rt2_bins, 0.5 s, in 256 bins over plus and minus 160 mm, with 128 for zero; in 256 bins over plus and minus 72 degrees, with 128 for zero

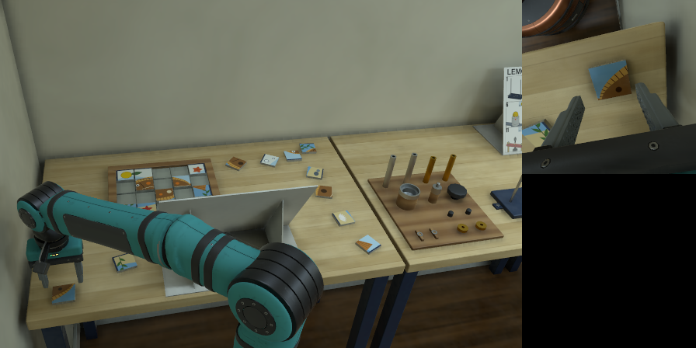R 343 399 49, 1 0 -100, -20 98 -1, 65. Base. Camera -489 56 1010, 79 -9 -61, -6 -100 7

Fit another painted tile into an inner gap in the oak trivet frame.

0 126 129 125 128 128 128 105 128 128 128
